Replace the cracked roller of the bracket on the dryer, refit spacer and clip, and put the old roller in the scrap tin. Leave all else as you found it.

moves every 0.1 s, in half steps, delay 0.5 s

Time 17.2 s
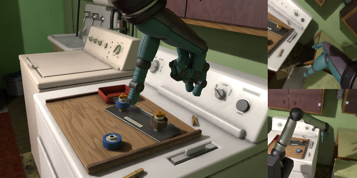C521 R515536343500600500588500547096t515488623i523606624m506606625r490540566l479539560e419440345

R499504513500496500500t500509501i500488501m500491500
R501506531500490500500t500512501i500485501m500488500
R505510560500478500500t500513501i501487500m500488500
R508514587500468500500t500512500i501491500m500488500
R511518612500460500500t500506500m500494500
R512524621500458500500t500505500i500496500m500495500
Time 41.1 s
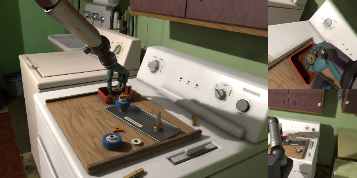C521 R486599503499600500561501579051t515512625i524577626m507578626r490543556l478542550e425491430

R500500496t500505500i500498500m500497500
Rt500499500i500501500m500501500
R500496496t500497500i500503500m500503500
R497486496t500495500i500505500m500505500
R499470497t500492500i499511500m500511500r500498504l500498504
R498452495t500496500i499508500m500508500l500499503
R499442486t500499500r500498507l501498506
R500442459t500502500m500500499r500500504l501499502
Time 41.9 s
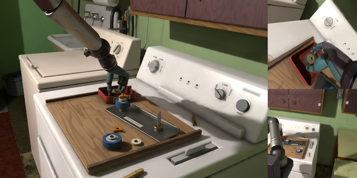C521 R486600502499600500562501579055t515510624i524579626m506580626r490543556l478542550e425492430

R502446423r500500504l500500502
R504456390r500500502l500500502
R504466371r500500502
R504478362500500500500r500500502
R503484360l500500502
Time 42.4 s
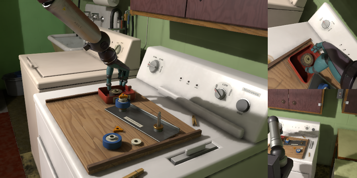C521 R486592501499600500562500579069t515504625i523588626m506589626r490541562l478540555e424487428

R502490357r500499501
R502494357l501500501
R502498357
R502502357
R504506358
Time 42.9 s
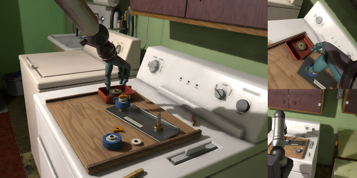C521 R487584478500600500562500579068t515506625i523588626m506588625r490541565l478540558e431470412

R504512358
R504518358
R503524360
R504534367
R502544382
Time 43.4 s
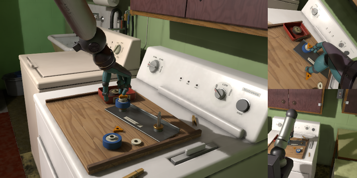C521 R488583448500600500562500579068t515506625i523588626m506588625r490540566l479540559e443461384

R501548416
R499544449e516536443
R499530477e509524471
Re502510488
hold
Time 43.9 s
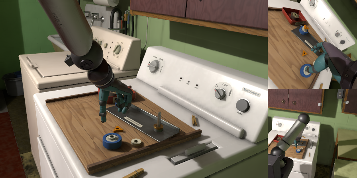C521 R489589416500600500562500579068t515506625i523588626m506588625r490540566l479540559e451465349

hold
hold
hold
hold
R497502501
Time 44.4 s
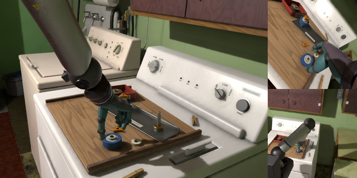C521 R489594409500600500562500579068t515506625i523588626m506588625r490540566l479540559e453471341

hold
hold
R497502501
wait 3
R500514500t500499500i500501500m500501500
R502526501499500497500
R502536501
R500534500
R498526499
hold
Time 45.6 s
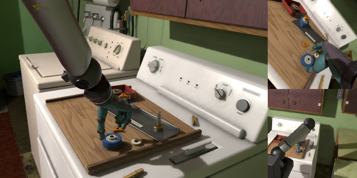C521 R489594410499600500562500579068t515506625i523588626m506588625r490540566l479540559e454471341

hold
hold
hold
R497502498t500504500i500497500m500495501
R497504498502500501500
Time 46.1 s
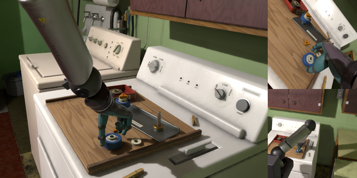C521 R490600410500600500562500579069t515505625i523589626m506589625r490540566l479540559e457476341

Rt500504500i500496500m500495500
R497504498t500504500i500497500m500495500
Rt500504500i500496500m500495500
R498502499t500504500i500496500m500495500
Rt500504500i500496500m500494500
Rt500499500i500496500m500499500
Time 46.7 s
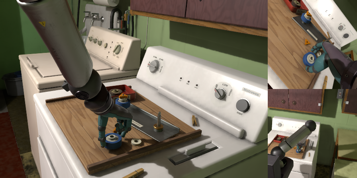C521 R489601410500600500562500579062t515508625i523586626m506584626r490540566l479540559e457477341

Ri501495500
R498498499i501495500
R498486499t500503500i500499500m500497499
R503470502t501511499i499497499m500494498r500500498l500500499
R522446514t501518498i499494499m500492498r500500497l500500497
R545430530t501519498i499492499m500492498
